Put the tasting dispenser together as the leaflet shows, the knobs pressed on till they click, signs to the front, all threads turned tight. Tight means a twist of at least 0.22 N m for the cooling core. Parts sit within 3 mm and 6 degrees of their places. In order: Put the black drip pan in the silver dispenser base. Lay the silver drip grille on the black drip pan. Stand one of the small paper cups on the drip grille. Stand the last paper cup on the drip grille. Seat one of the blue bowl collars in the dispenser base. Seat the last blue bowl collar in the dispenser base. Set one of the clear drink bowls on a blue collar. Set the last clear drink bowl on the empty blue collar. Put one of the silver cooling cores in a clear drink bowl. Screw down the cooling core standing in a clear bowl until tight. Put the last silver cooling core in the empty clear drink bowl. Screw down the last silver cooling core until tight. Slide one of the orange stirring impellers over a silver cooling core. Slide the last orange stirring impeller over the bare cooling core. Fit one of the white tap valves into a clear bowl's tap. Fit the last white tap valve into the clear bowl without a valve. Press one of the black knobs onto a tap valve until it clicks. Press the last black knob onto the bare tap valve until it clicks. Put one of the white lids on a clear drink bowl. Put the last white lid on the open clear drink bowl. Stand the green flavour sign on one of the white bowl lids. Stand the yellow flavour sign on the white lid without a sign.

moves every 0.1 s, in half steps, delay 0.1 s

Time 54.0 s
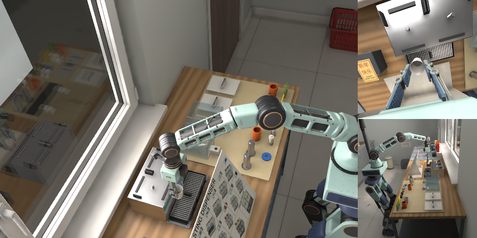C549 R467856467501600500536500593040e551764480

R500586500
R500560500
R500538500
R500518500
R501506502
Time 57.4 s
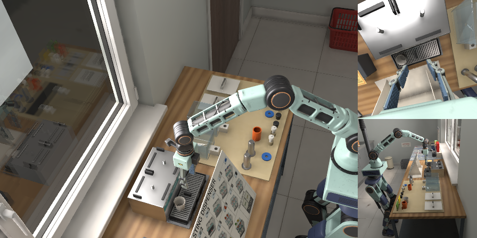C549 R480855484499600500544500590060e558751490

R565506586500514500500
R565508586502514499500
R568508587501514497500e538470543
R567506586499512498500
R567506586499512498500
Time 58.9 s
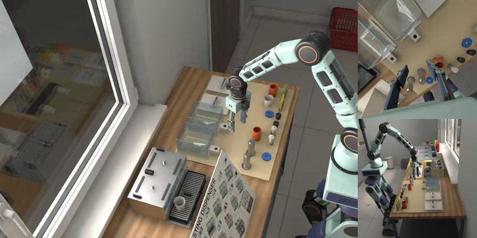C549 R535861555500600500575500566060e590732520

R565508586500512500500
R567508586502514499500
R568506587502514499500
R566506588500514500500e532516543
R565508586500514500500e532518543
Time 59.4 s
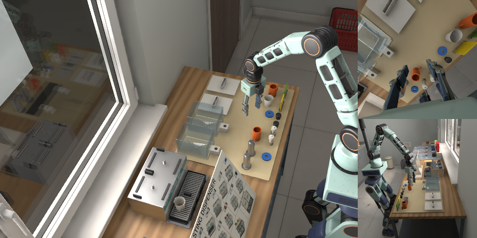C549 R554863579500600500583500556060e597734530

R568508587502514499500e528520540
R567508586502514499500
R564508583500514500500
R560518578500512500500
R552528568502510499500
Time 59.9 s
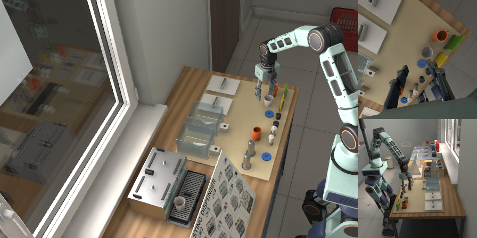C549 R572865603500600499590501544060e606740542

R533536541
R512538515502502499500
R501524502
hold
hold
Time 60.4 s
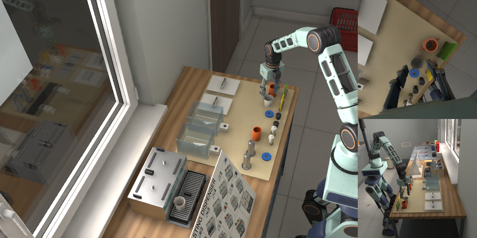C549 R578873610500600500591500541060e607748549

hold
R500500500
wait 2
R500524500
R500544500
R498546501
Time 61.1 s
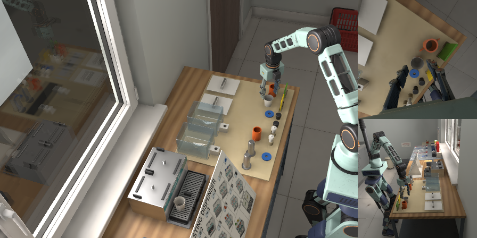C549 R578875610500600500591500541060e607748550

R499534503
R502518499
hold
hold
hold
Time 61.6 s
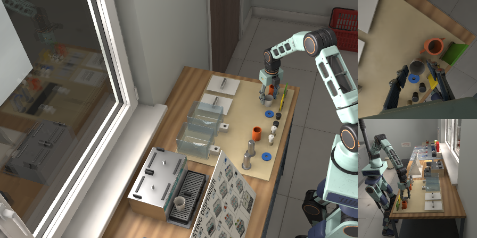C549 R578882610500600500591500541060e606753552

hold
R500500500498500501479
hold
hold
hold
hold
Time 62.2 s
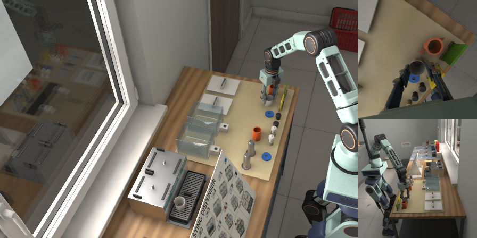C549 R578882610500600499591500541044e606753553

hold
R498500501500500500497
hold
R500500500
hold
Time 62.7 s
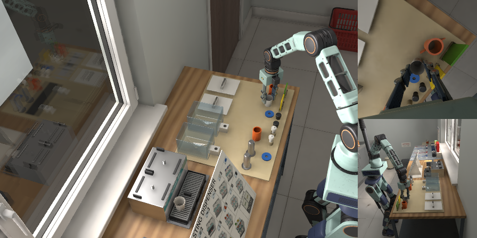C549 R578882610500600499591500541040e606753553

hold
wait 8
R500484500
R500470500
R500476500
hold
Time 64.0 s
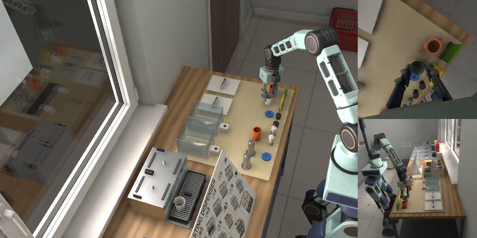C549 R578878610500600500591500541040e606751551

hold
hold
hold
R500478500
R496456495
R477448473502496499500
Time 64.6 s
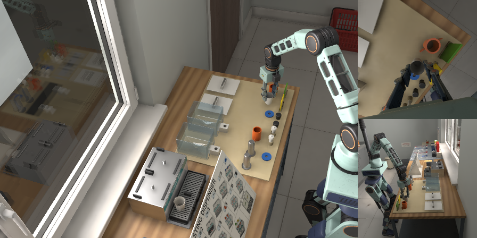C549 R578876610500600499591500541040e607750550

R454456447500490500500
R437468430500486500500
R432478423499484498500
R430482420499484498500
R430482420500484500500
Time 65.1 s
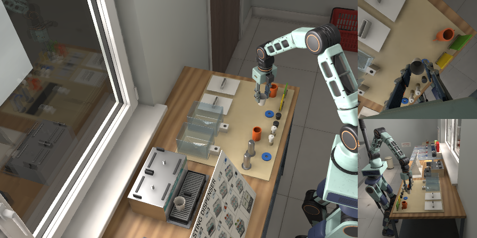C549 R565866596500600500587500549040e602740540

R429480420498484501500e480480465
R429480420497484499500e479484467
R429482420499484498500
R427482417500484500500
R430482420498484501500
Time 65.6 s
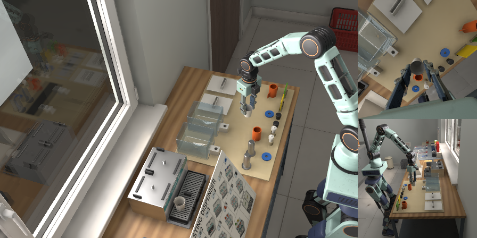C549 R546861574501600500578499562040e595734529

R431482421498484501500
R429482420500484500500
R428480418500484500500
R428480418498484501500
R429482420498484501500
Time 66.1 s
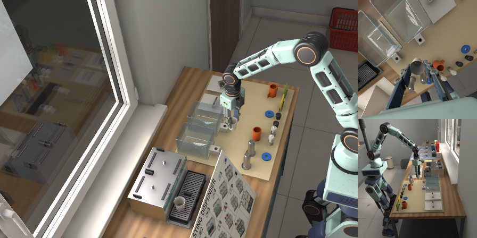C549 R526855551501600500568499573040e587733519

R430484420500484500500
R430482418500484500500
R428482418500484500500
R429482422498484501500
R428482418498484501500e465522477
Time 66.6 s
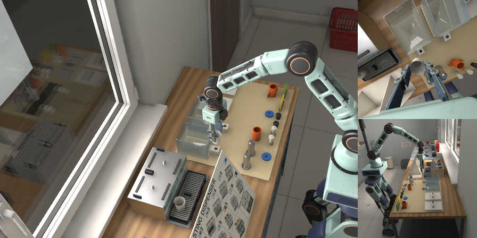C549 R506850529501600500556499583040e578735510

R430482420500484500500e463526476
R430484418501484502500
R431490421501484502500
R435512426498484501500
R443542434498486501500
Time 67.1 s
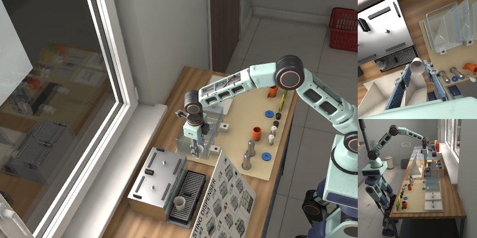C549 R487846507501600500543499590040e567743502

R463576459
R482596481501498502500
R495600498
R501588502
R503564501
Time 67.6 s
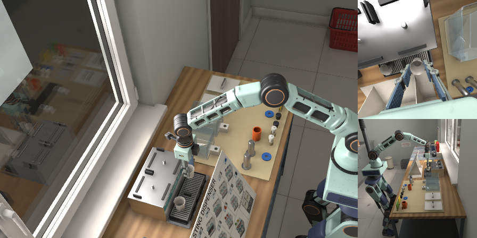C549 R478866497502600500537499593040e556758498

R500540500
R500520500
hold
hold
hold
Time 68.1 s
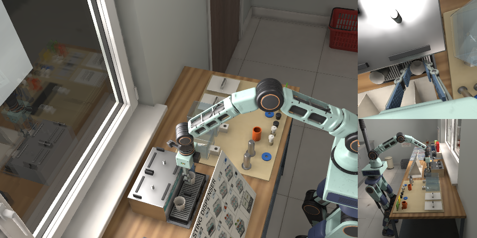C549 R478876497501600500537500593040e554762499

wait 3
R500500500500498500500
R498502501
R500506500
R500508500
R500506500
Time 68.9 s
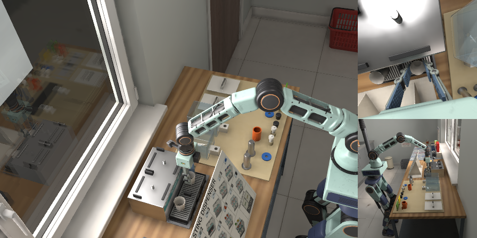C549 R478876498501600500536500593040e553763499

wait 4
R500504500
hold
hold
R500502500497500499517
hold
R500502500500500500500
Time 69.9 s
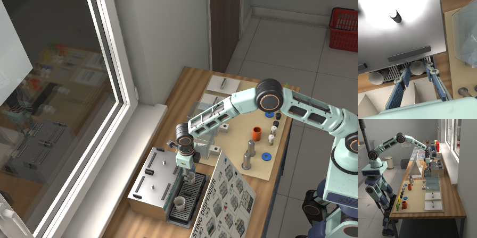C549 R478877498501600499536501593044e553763499

hold
hold
hold
hold
R500482500
R500466500500500500503
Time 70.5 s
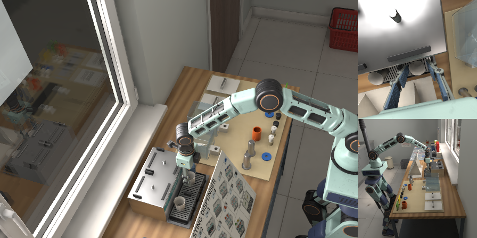C549 R478877498501600499536500593057e553763499

R500454500
R500446500
R504430505
R514418514
R539440539501500502500e544444526
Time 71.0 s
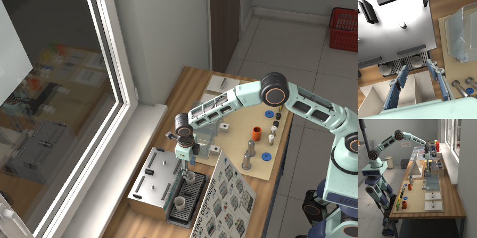C549 R479861498501600500536500593060e557756499

R562474562
R574498574501500502500
R576508576501500504500
R576514576
R576514576501500502500
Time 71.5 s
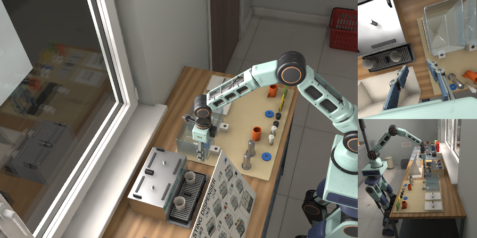C549 R497857516497600501536500593060e571741507

R576514576501500504500
R576512574
R579512577503500501500
R576512574503500503500
R576512576501500504500
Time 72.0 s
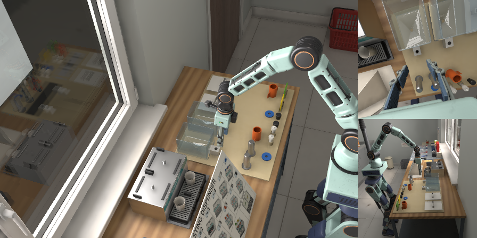C549 R518861537494600502536500593060e584734515

R576512576501500504500
R576514576
R576514574501500502500
R576514576501500504500
R576512576501500504500
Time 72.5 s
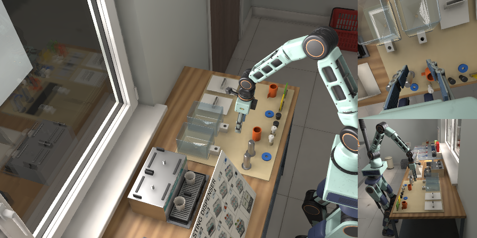C549 R539865557490599503536501593060e597731525

R576512576503500503500
R576514576503500503500e552508540
R576514576501500504500
R576514576501500504500
R576514576
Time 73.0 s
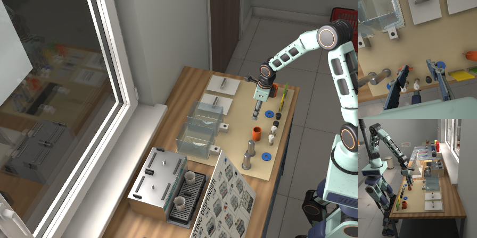C549 R560868578486599505535500594060e611732536

R570520571501500504500
R559542559
R544562541503502501500
R522560524
R507544506
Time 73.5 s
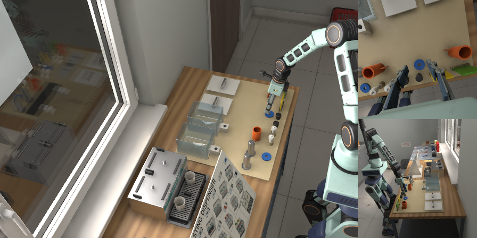C549 R576879594484599506536501593060e622740547

R500522500
hold
hold
hold
hold
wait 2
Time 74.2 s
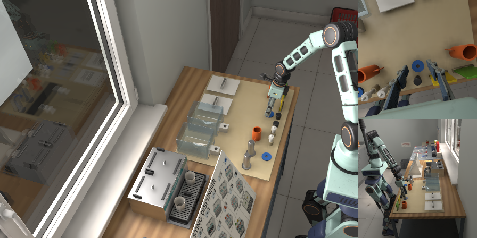C549 R577883594484599506536500593060e621744550

R501516497
R503528497499500503500
R504528499
R503520501
hold
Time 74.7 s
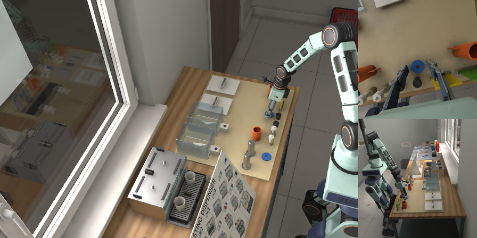C549 R577888594483598506536501593060e621747552

R497502499
R500500500
hold
hold
hold
R500500500500500500460
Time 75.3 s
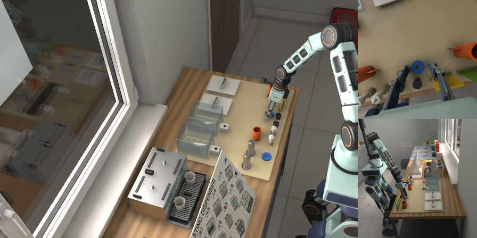C549 R577889594483598506536501593060e621748553

R500500500500500500460
R500500500500500500460
R500500500500500500460
R500500500500500500460
R500500500500500500490
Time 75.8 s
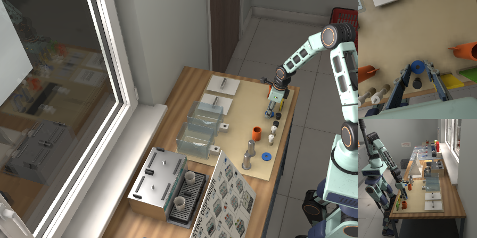C549 R577889594483598506536501593042e621748553

R500500500500500500490
R500500500500500500490
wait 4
R500478500
R500454500
R499430498
R494416496
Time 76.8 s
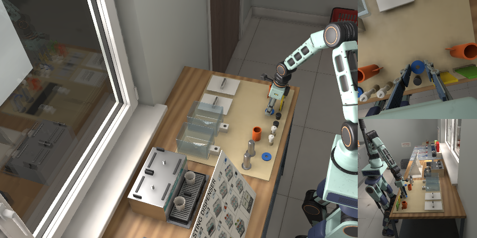C549 R577882594483598506536500593042e622744551

R479410489
R461420476
R437444464
R419466456
R411480453
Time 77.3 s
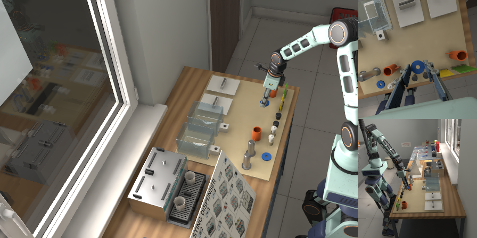C549 R566862588483598506536500593042e621732538

R413484452
R412484450
R412484448
R410484451
R410484451
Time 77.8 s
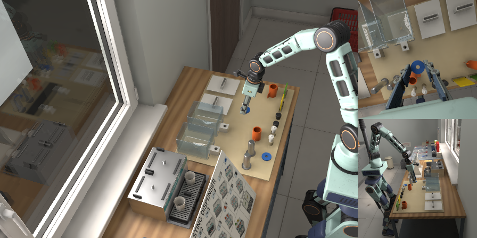C549 R542858574483598506536500593042e607731532

R415486451500500500500e455508483
R418486454e457510484
R432488462e465510486
R451492472e474508489
R475494484e487504494
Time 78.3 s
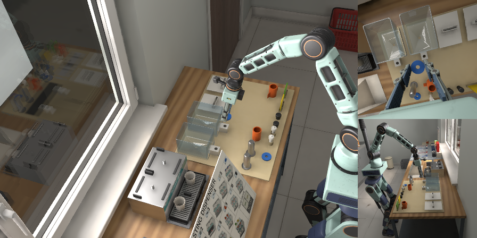C549 R520854562484599506536500593042e595733526

Re497500499
R500500500
hold
R500500500502500499500
B500502500
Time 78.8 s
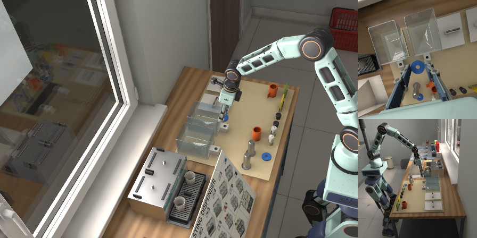C549 R518853561483598506536500593042e594733526

B500507500
B500513500
B500518500
B500522500
B500526500
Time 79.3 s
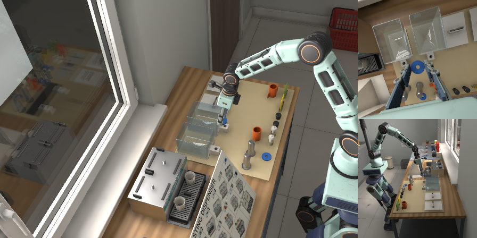C549 R516853555484598507536500593042e592733520

B500529500
B500532500
B500534500
B500535501
B500535501
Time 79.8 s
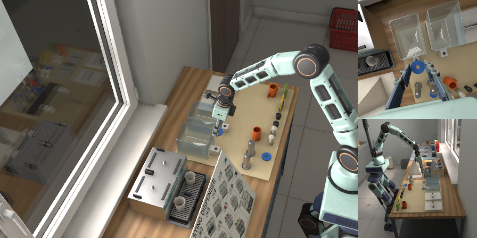C549 R510853539484598507536499593042e586733505

B500536500
B500535500
B500533500
B500530500
B500528500
